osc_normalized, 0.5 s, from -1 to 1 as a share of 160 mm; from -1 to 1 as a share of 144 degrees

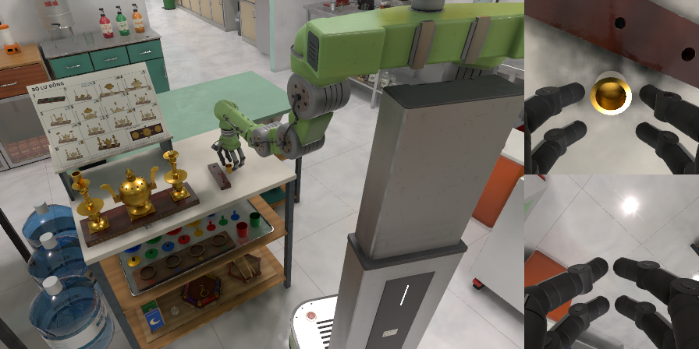R 388 -465 205, 22 -10 -97, 42 91 0, 3, tips 19 -10 146, 18 10 146, -18 10 147, -18 -10 147. L 564 382 35, 0 0 -100, 82 58 0, 44, tips 18 30 147, 18 -30 146, -18 -29 147, -18 30 146. Base. Camera -648 470 901, 78 -14 -61, -20 -98 -3

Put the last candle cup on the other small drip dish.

[0.000, 0.000, 0.000, 0.000, 0.000, 0.000, 0.94, 0.000, 0.000, 0.000, 0.000, 0.000, 0.000, 0.000, 0.000, 0.000, 0.000, 0.000, 0.000, -0.001, -0.006, -0.025, 0.000, 0.000, 0.000, 0.50, 0.000, -0.050, 0.000, 0.000, 0.051, 0.000, 0.000, 0.050, 0.000, 0.000, -0.051, 0.000, 0.000, 0.000, 0.000]
